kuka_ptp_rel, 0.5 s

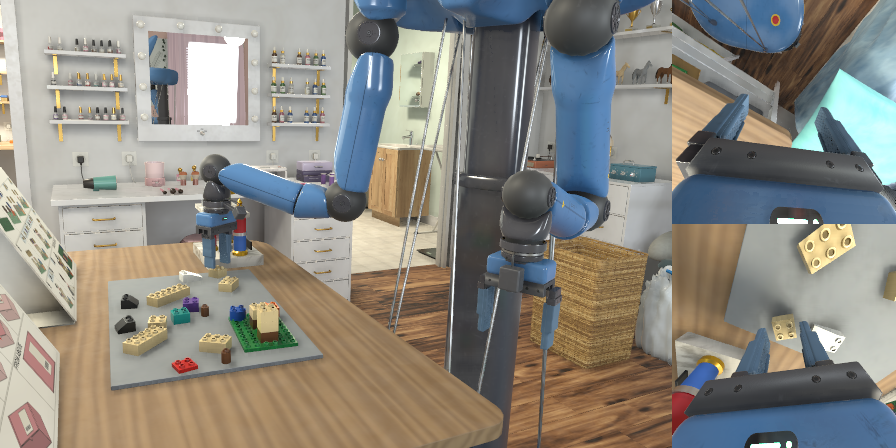R joints 61 2 105 0 -107 20, 256 -531 48, 0 0 -100, 99 16 0, 43. L joints 1 -29 136 0 -107 -1, 250 219 78, 0 0 -100, 0 100 0, 94. Torso joints 713. Base. Camera 1091 535 424, -75 -62 -20, -64 77 3

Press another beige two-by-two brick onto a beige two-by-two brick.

R: PTP_REL {A1 -0.05, A2 -0.35, A3 -2.88, A4 -0.03, A5 3.15, A6 0.05}
R: GRIP(3.4)
L: PTP_REL {A1 0.08, A2 0.00, A3 -0.02, A4 0.01, A5 0.02, A6 -0.07}
